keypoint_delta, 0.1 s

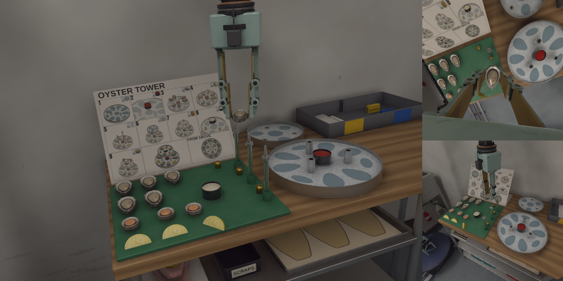R 51 276 876, -2 100 0, 98 2 -18, 47. Base. Camera 505, -3 38 92, 100 9 0

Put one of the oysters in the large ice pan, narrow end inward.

R563507517513502513498499493 B500500500
